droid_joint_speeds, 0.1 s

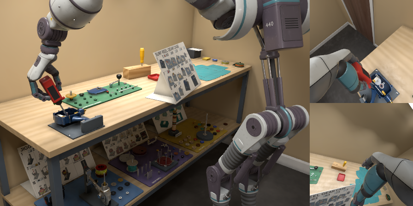R joints 119 21 -63 112 70 -113 81, 597 69 567, 0 0 -100, 100 0 0, 119, tips 21 -14 152, 30 130 154, 6 130 155. L joints 61 122 -82 98 100 -46 82, 247 869 184, 18 -39 -90, 17 -89 42, 36, tips 21 -29 153, 29 -85 154, 5 -86 154. Torso joints 501. Base. Camera -923 989 584, 83 -42 -37, -44 -90 3

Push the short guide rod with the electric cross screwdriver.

[0.00, -0.01, 0.00, 0.00, 0.00, 0.00, 0.00, 0.00, 0.000, 0.000, 0.000, 0.000, 0.000, 0.000, 0.000, 0.000, 0.000, -0.01, -0.03, -0.05, 0.00, -0.03, 0.06, 0.03, 0.82, 0.000, 0.000, 0.000, 0.000, 0.000, 0.000, 0.000, 0.000, 0.000, 0.000, 0.000, 0.000, 0.00]
